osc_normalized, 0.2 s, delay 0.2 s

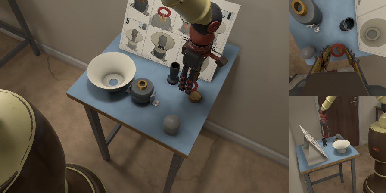R 390 -564 97, 1 -1 -100, 88 -47 1, 54. Camera -170 -491 795, 56 9 -83, 17 -99 1

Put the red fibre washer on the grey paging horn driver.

[-0.042, 0.289, 0.062, 0.000, 0.000, 0.000, 0.29]
